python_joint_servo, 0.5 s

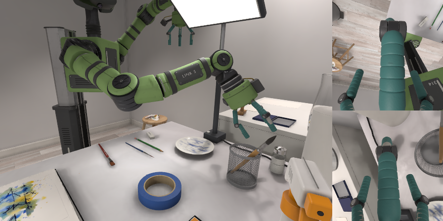R joints 59 38 -37 71 35 -79 58, 688 -383 143, 56 -20 -80, -62 -75 -25, 80. L joints 143 9 -119 70 -36 95 -130, 456 36 404, 0 0 -100, 0 -100 0, 102. Torso joints 656. Camera 430 -883 336, -4 96 -27, 100 5 0
right.servo_j([1.037, 0.668, -0.650, 1.245, 0.606, -1.382, 1.011])
right.gripper.move(0.080)
left.servo_j([2.491, 0.156, -2.080, 1.229, -0.633, 1.657, -2.271])
left.gripper.move(0.102)
torso.move(0.656)

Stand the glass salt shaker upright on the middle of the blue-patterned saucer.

right.servo_j([1.041, 0.618, -0.639, 1.136, 0.633, -1.310, 0.973])
